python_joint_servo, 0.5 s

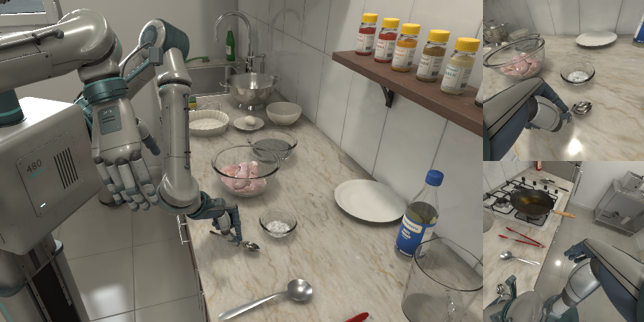R joints 150 33 74 110 76 121 -81, 415 -45 1227, 14 36 -92, 42 -87 -27, 93, tips 15 -10 122, 21 103 119, 4 105 123, -13 105 119, -28 101 98. L joints 137 12 35 120 67 79 -18, 498 132 940, 41 -12 -90, -8 -99 9, 0, tips 15 -42 123, 17 -57 121, 6 -36 77, -8 -28 65, -17 -31 57. Torso joints 819. Camera 713 -445 1545, -28 80 -52, 94 33 0
right.servo_j([2.624, 0.571, 1.291, 1.928, 1.321, 2.117, -1.413])
right.gripper.move(0.093)
right.move_thumb(0.015, -0.010, 0.122)
right.move_index(0.021, 0.103, 0.119)
right.move_middle(0.004, 0.105, 0.123)
right.move_ring(-0.013, 0.105, 0.119)
right.move_little(-0.028, 0.101, 0.098)
left.servo_j([2.387, 0.209, 0.610, 2.093, 1.176, 1.378, -0.314])
left.gripper.move(0.000)
left.move_thumb(0.015, -0.042, 0.123)
left.move_index(0.017, -0.057, 0.121)
left.move_middle(0.006, -0.036, 0.077)
left.move_ring(-0.008, -0.028, 0.065)
left.move_little(-0.017, -0.031, 0.057)
torso.move(0.819)

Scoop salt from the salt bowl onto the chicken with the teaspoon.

right.servo_j([2.623, 0.569, 1.291, 1.926, 1.321, 2.116, -1.414])
left.servo_j([2.496, 0.271, 0.610, 2.014, 1.358, 1.460, -0.725])
left.move_thumb(0.017, -0.054, 0.119)
left.move_index(0.017, -0.050, 0.119)
left.move_middle(0.006, -0.034, 0.072)
left.move_ring(-0.008, -0.029, 0.062)
